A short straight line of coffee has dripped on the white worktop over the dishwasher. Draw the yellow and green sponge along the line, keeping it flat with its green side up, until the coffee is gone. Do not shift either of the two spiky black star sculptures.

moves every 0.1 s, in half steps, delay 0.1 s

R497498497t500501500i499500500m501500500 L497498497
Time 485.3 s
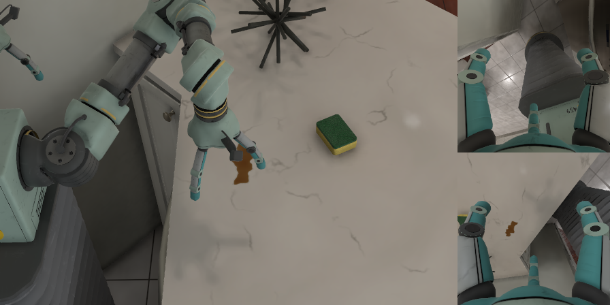C550 R473787478500600500400500503142t500418647i571541647m429541647e455742543 L353787549500600500600500496142t500582647i571459647m429459647e284730560

R503502505500498500500t500509500i492496500m508496500
R515508517500492500500t500512500i490494500m510494500
R535520539500484498500t500511500i491494500m509494500
R555534560501476498500t500508499i491495499m509495499 L498498499
R572546579501470498500t500506500i491495500m509495500
R581552589501466498500t500505500i492496500m508496500
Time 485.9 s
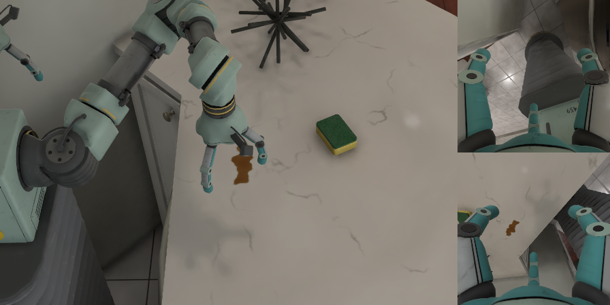C550 R478790483500600500400500496120t500432647i559534647m441534647e454746547 L353787548500600500600500496142t500582647i571459647m429459647e284730560

R584554594501464498500t500506500i496498500m504498500e485574537
R584554594501464498500t500499500
R584554594501464498500t500501500i493496500m507496500
R584554594503464497500i499499500m501499500
R584554594503464495500t500502500i499499500m501499500
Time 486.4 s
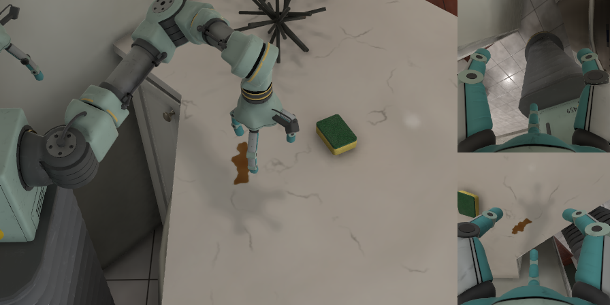C550 R497803505501600500405501469102t500437647i549529647m451529647e451762554 L353787549500600500600500496142t500582647i571459647m429459647e284730560

R584552596503464495500t500504500i503501500m497501500
R584552594501464496500e516574498
R586554594501464498500
R586554594501464498500
R586554594503464497500
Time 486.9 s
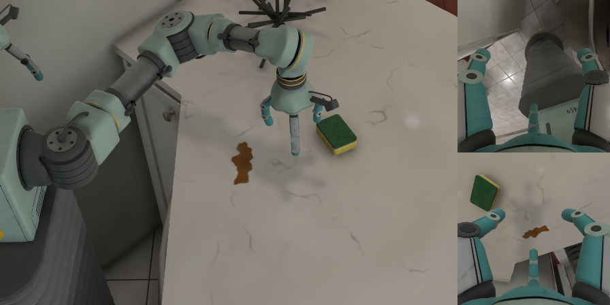C550 R515815525502600501416502446102t500441647i551529647m449529647e455775553 L353787549500600500600500496142t500582647i571459647m429459647e284730560

R586552594503464495500
R586550594503464495500
R583548588503466495500
R574544580503468495500
R558536564501474498500
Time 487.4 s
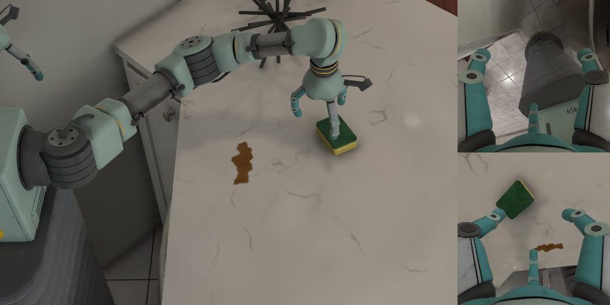C550 R532825543503600502431504428102t500441647i551529647m449529647e462784546 L353787549500600500600500496142t500582647i571459647m429459647e283730560

R541526545501482498500
R525514527501490498500
hold
hold
hold
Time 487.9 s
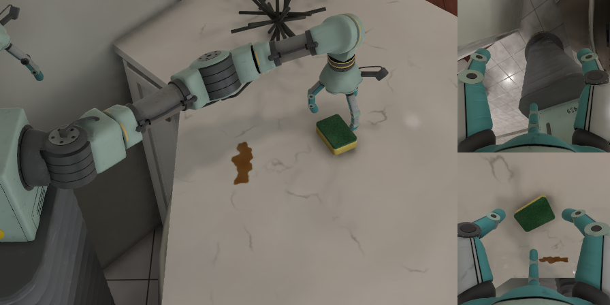C550 R541831553503600503441504420102t500441647i551529647m449529647e471785537 L353787549500600500600500496142t500582647i571459647m429459647e283730560

hold
hold
hold
hold
R495494495
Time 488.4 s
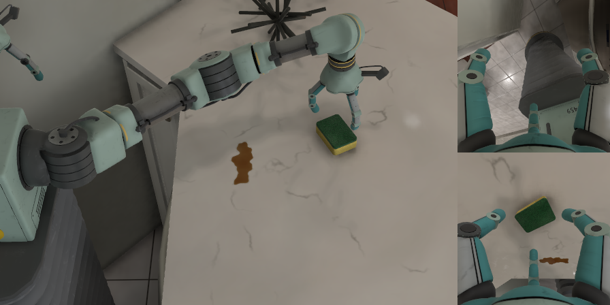C550 R541831553504600503441505419102t500441647i551529647m449529647e471785537 L353787549500600500600500496142t500582647i571459647m429459647e283730560

R492490494
hold
R495492495
hold
hold
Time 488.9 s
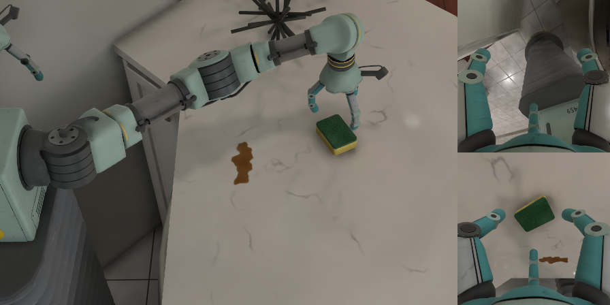C550 R541831552504600503441505420102t500441647i551529647m449529647e471785538 L353787549500600500600500496142t500582647i571459647m429459647e283730560

R497508495500498500500
R494524493
R491546490
R491564488500498500500
R491568490
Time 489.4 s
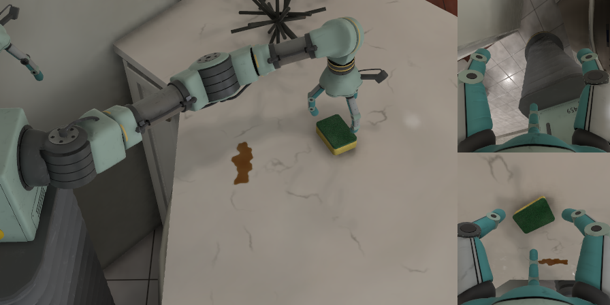C550 R540836552504600503442505419102t500441647i551529647m449529647e470790538 L353787549500600500600500496142t500582647i571459647m429459647e283730560

R494566491
R495560495
R495554495
R495546497
R497534497
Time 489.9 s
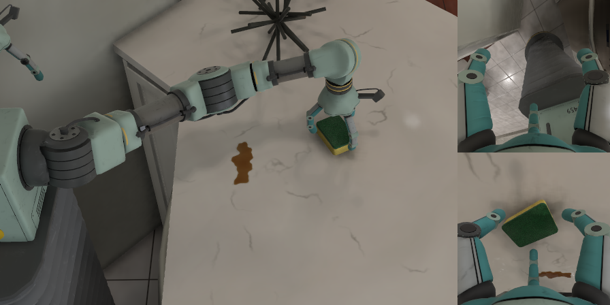C550 R540848551503600503442505419102t500441647i551529647m449529647e469797537 L353787549500600500600500496142t500582647i571459647m429459647e283730560

R498520499
hold
hold
hold
hold
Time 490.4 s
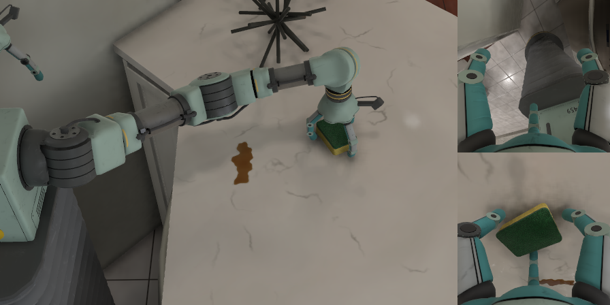C550 R540854551503600503442505419102t500441647i551529647m449529647e469800537 L353787549500600500600500496142t500582647i571459647m429459647e283730560

Rt500509500i493496500m507496500
Rt500512500i490495500m510495500
Rt500511500i490495500m510495500
Rt500506500i490494500m510494500
Rt500503500i491495500m509495500
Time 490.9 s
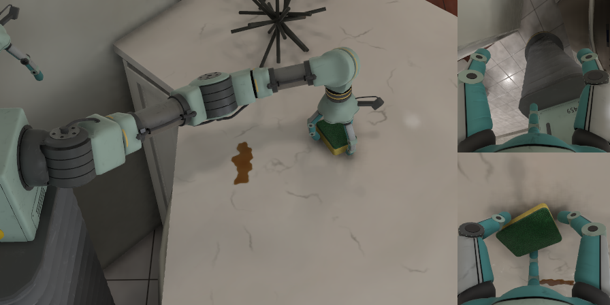C550 R540853551504600503442505419083t500451647i543525647m457525647e469800537 L353787549500600500600500496142t500582647i571459647m429459647e283730560

Rt500504500i496497500m504497500
Rt500505500i495497500m505497500
hold
Rt500505500
Rt500502499i498499499m502499499
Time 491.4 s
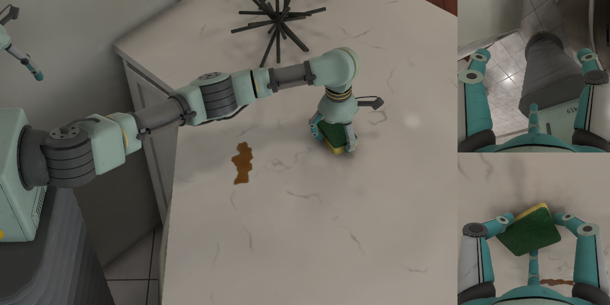C550 R540853551504600503442505419070t500456647i537521647m463521647e469800537 L353787549500600500600500496142t500582647i571459647m429459647e283730560

Rt500506499i493496498m507496498
Rt500509498i488494497m512494497
Rt500511498i487493497m513492497
Rt500510498i488493497m512493497
R493486496i490494498m510494498
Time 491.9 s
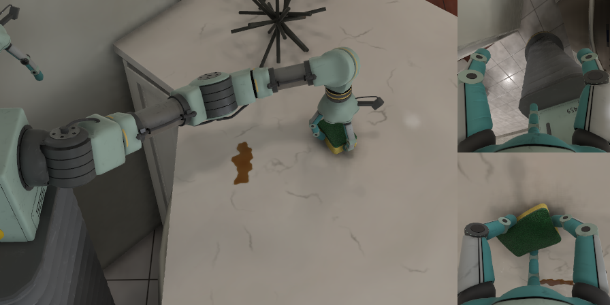C550 R540853551504600503442505419058t500461646i531518646m469518646e469800537 L353787549500600500600500496142t500582647i571459647m429459647e283730560

R487472497t500505499i494496499m507496499e494500508
R468460498t500504500i496498500m504498500
R438460501t500503500i498499500m503499500
R405468502t500502500i498499500m502499500
R377482505500498500500
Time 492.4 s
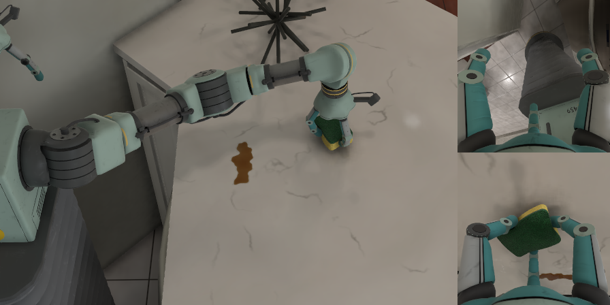C550 R535848551504600504442505419057t500462646i531518646m469518647e461801544 L353787549500600500600500496142t500582647i571459647m429459647e283730560

R363494504t500502500i498499500
R356500504m503498500
R356504502m502498499
R356504502i497499499
R362504502t500503499m503498499
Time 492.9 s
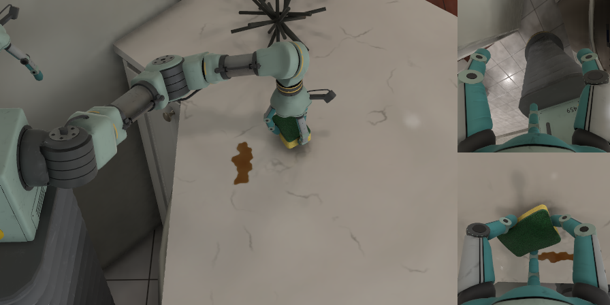C550 R507848553505600504443506418062t500460647i533519647m467519647e434804560 L353787549500600500600500496142t500582647i571459647m429459647e284730560

R372504502
R393502501
R419502500
R450500498
R475498498t500503500
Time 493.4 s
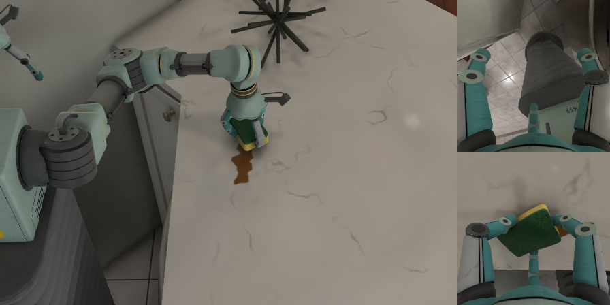C550 R485849553504600504443506418063t500460647i534520647m466519647e415805565 L353787549500600500600500496142t500582647i571459647m429459647e284730560

hold
Ri497498500
hold
hold
hold
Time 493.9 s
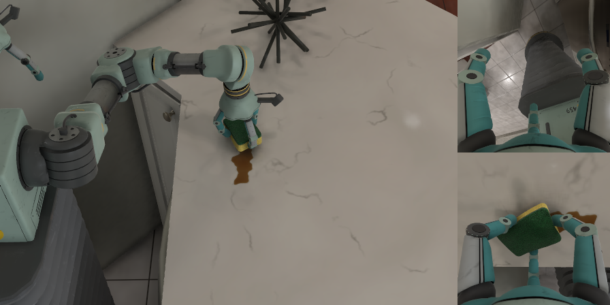C550 R483849553504600503443505418063t500460647i534520647m466519647e414804566 L353787549500600500600500496142t500582647i571459647m429459647e284730560

hold
R498498499
R498498500
hold
hold
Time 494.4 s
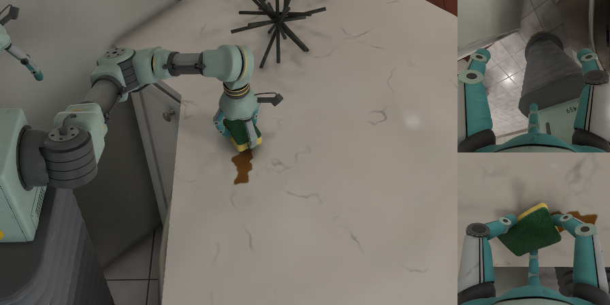C550 R483849554504600503443505418063t500460647i534520647m466519647e414804566 L353787549500600500600500496142t500582647i571459647m429459647e284730560

hold
R501510498e504526491
R505524497500502500500e507538486
R506530482
R504526466
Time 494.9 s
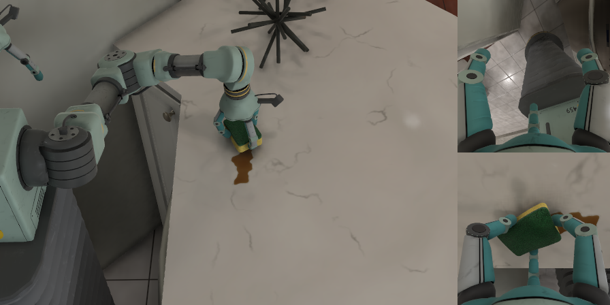C550 R483852554504600503442505418063t500460647i534520647m466519647e415809564 L353787549500600500600500496142t500582647i571459647m429459647e284730560

R498516445
R496506429
R493502417
R492500413
R492500413
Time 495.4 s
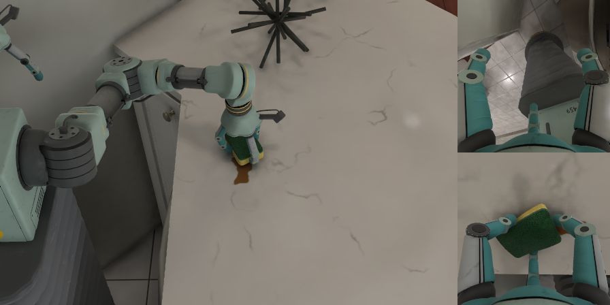C550 R484854544504600504442505419063t500460647i533519647m466519647e417809563 L353787549500600500600500496142t500582647i571459647m429459647e284730560

R492498413
R492498413
R492498413
R492498413
R490500414
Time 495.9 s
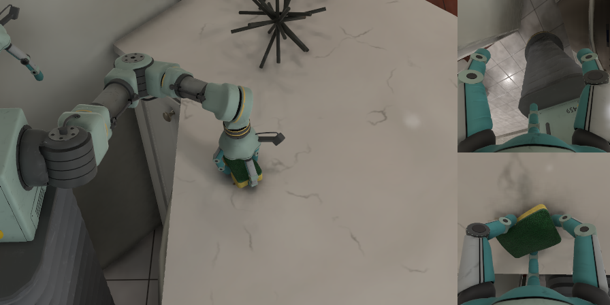C550 R482854525504600504442505419062t500460647i533519647m466519647e425806563 L353787549500600500600500496142t500582647i571459647m429459647e284730560

R490500414
R491498416
R494498427e546498484
R493498442e537502484
R494498462
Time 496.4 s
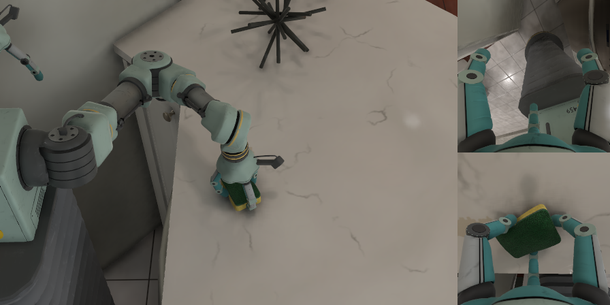C550 R481854510504600504442505419062t500460647i533519647m466519647e434804560 L353787549500600500600500496142t500582647i571459647m429459647e284730560

hold
hold
hold
hold
Rt500499501i501501501m500501501
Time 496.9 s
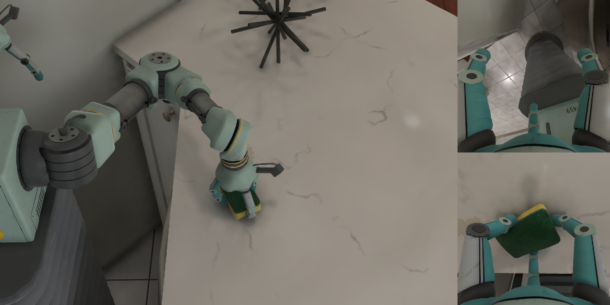C550 R481854506504600503442505419062t500460647i533519647m466519647e437804559 L353787549500600500600500496142t500582647i571459647m429459647e284730560

R499496496t500483503i515509503m485509503
R499492496t500466501i531518501m469518501
R498488499t500464498i533519498m466519498
R498476499t500476497i525514496m472516495
R498460499t500489498i512507497m487507497
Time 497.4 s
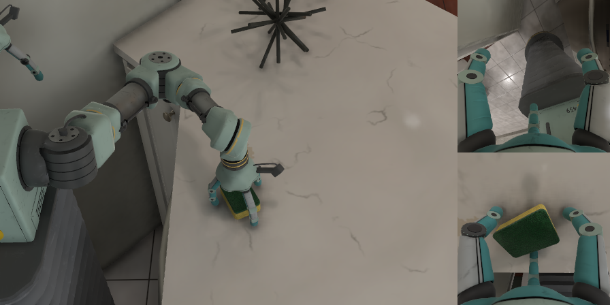C550 R481854506504600503442505419132t500425648i563536649m436537649e438802559 L353787549500600500600500496142t500582647i571459647m429459647e284730560

R495432497t500496499m496502499
R490408494
R481388490
R474380488m501500500
R470386487e491368506
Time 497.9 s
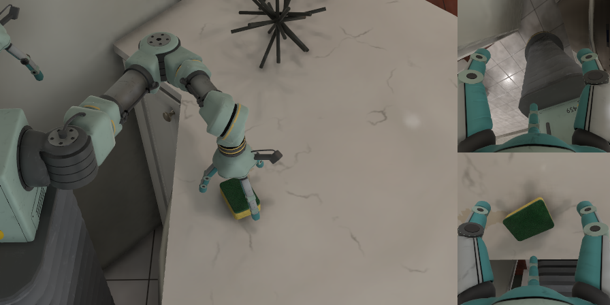C550 R480840506504600503442505419142t500418647i571541647m428541647e440788561 L353787549500600500600500496142t500582647i571459647m429459647e284730560

R472398487e486378502
R477422489e484410500
R483446490
R490470494
hold
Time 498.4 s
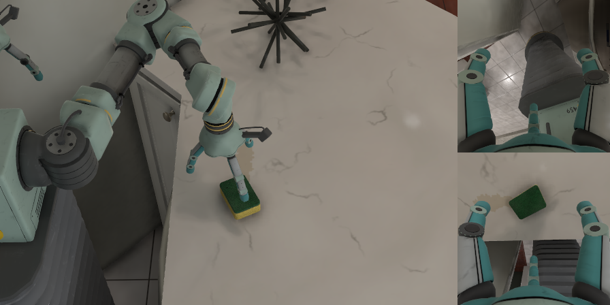C550 R475821503504600503442505419142t500418647i571541647m429541647e438765561 L353787549500600500600500496142t500582647i571459647m429459647e284730560

hold
R498496499
hold
hold
hold
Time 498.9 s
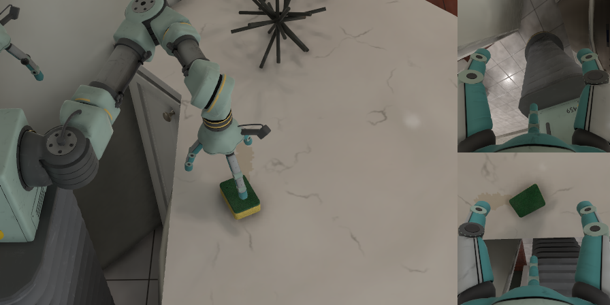C550 R475820504504600503442505419142t500418647i571541647m429541647e438764561 L353787549500600500600500496142t500582647i571459647m429459647e284730560

hold
hold
hold
hold
hold
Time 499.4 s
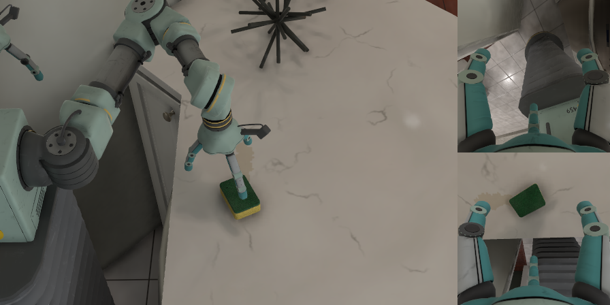C550 R475820504504600503442505419142t500418647i571541647m429541647e438764561 L353787549500600500600500496142t500582647i571459647m429459647e284730560

hold
hold
hold
hold
hold
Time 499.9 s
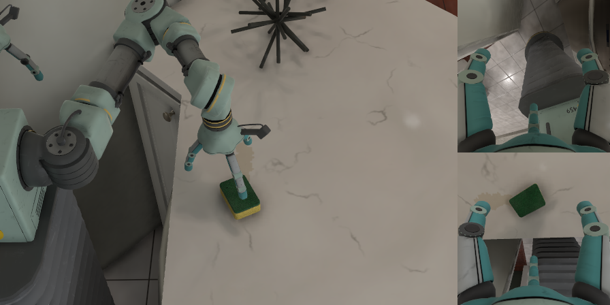C550 R475820504504600503442505419142t500418647i571541647m429541647e438764561 L353787549500600500600500496142t500582647i571459647m429459647e284730560

hold
hold
hold
hold
hold
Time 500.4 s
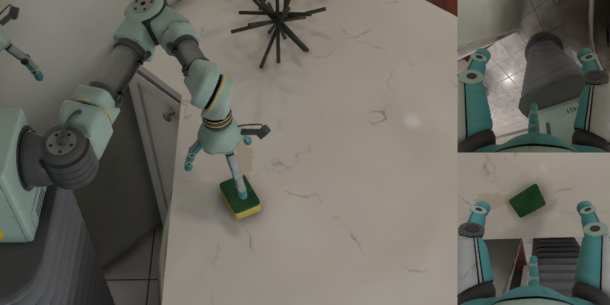C550 R475820504504600503442505419142t500418647i571541647m429541647e438764561 L353787549500600500600500496142t500582647i571459647m429459647e284730560

done
